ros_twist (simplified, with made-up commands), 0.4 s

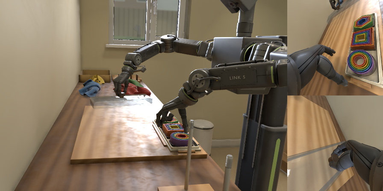R 565 -207 109, 1 0 -100, 73 68 0, 15, tips 13 26 104, 20 53 105, 6 53 105, -8 35 47, -18 34 43. L 425 255 102, 1 1 -100, -71 71 0, 81, tips 13 11 103, 20 -89 104, 5 -89 105, -8 -34 55, -18 -34 48. Base. Camera 653 1009 388, -16 -96 -22, -99 15 4

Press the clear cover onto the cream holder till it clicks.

right_twist: {linear: {x: -0.102, y: 0.181, z: 0.020}, angular: {x: -0.01, y: -0.02, z: 0.70}}
right_gripper: {position: 0.000}
right_thumb: {thumb_x: 0.000, thumb_y: 0.003, thumb_z: -0.002}
right_index: {index_x: 0.000, index_y: 0.000, index_z: 0.000}
right_middle: {middle_x: -0.002, middle_y: -0.002, middle_z: 0.000}
right_ring: {ring_x: 0.000, ring_y: 0.004, ring_z: -0.004}
right_little: {little_x: -0.001, little_y: 0.004, little_z: -0.001}
left_twist: {linear: {x: 0.121, y: 0.083, z: -0.002}, angular: {x: 0.00, y: 0.03, z: 0.00}}
left_gripper: {position: 0.081}
left_thumb: {thumb_x: 0.000, thumb_y: 0.000, thumb_z: 0.000}
left_index: {index_x: 0.000, index_y: 0.000, index_z: 0.000}
left_middle: {middle_x: 0.000, middle_y: 0.000, middle_z: 0.000}
left_ring: {ring_x: 0.000, ring_y: 0.002, ring_z: 0.002}
left_little: {little_x: 0.002, little_y: 0.000, little_z: 0.003}
cmd_vel: {linear: {x: 0.000, y: 0.000}, angular: {z: 0.000}}
